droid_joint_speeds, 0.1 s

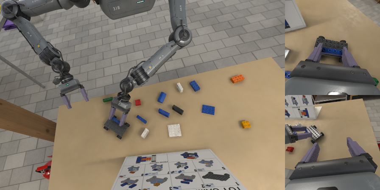R joints 46 93 -77 124 -5 -22 -94, 494 -391 139, 80 17 -57, 20 -98 0, 90. L joints 55 0 -78 66 -19 -35 -112, 610 -209 63, 59 -53 -61, -67 -75 0, 63. Torso joints 335. Camera 899 2 785, -49 -5 -87, 17 97 -15

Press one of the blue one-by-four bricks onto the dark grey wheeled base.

[0.00, 0.00, 0.00, 0.00, 0.00, 0.00, 0.00, 0.04, -0.01, -0.01, -0.02, -0.02, 0.02, 0.02, -0.01, 0.44, 0.000]
